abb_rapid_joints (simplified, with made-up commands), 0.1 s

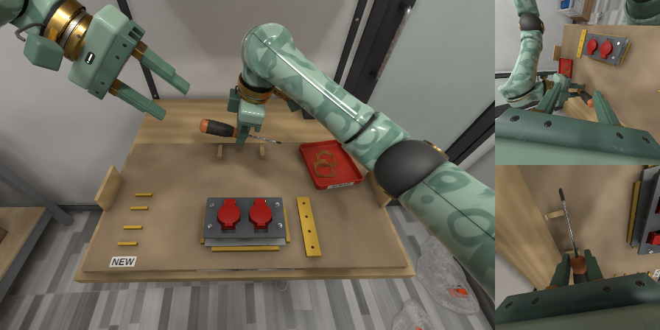R joints 74 4 -54 75 100 -123 9, 557 15 132, 11 22 -97, -99 0 -11, 27. L joints 100 54 -76 107 145 -81 76, 464 125 290, 1 -70 -71, -1 71 -70, 60. Torso joints 318. Base. Head 0 50. Camera 151 0 500, 64 0 -77, 0 -100 0
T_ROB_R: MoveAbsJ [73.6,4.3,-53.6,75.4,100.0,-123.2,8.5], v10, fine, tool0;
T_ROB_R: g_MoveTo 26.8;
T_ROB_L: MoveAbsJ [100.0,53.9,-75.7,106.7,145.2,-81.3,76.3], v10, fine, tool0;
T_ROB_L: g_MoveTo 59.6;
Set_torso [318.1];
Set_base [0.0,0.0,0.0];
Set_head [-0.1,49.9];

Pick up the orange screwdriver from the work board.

T_ROB_R: MoveAbsJ [68.5,12.1,-48.0,91.2,108.3,-119.7,12.0], v800, fine, tool0;
T_ROB_R: g_MoveTo 16.8;
T_ROB_L: MoveAbsJ [98.3,50.7,-76.5,108.0,140.2,-77.0,77.6], v200, fine, tool0;
Set_base [-0.1,0.1,0.0];
